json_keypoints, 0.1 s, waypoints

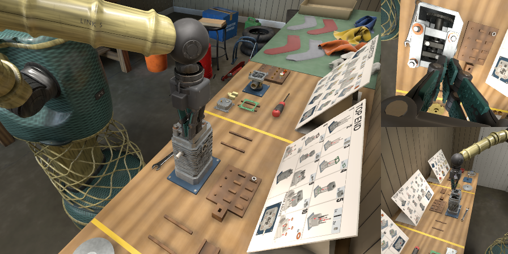R 710 -242 237, 0 0 -100, 96 -29 0, 6. Base. Camera 877 -678 655, -27 70 -66, 94 33 -4
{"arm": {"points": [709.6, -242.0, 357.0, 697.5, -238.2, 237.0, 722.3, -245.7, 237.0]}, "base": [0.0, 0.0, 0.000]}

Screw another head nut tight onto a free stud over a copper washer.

{"arm": {"points": [709.6, -242.2, 357.4, 700.1, -238.9, 237.4, 719.6, -245.0, 237.4]}, "base": [0.1, 0.1, 0.001]}
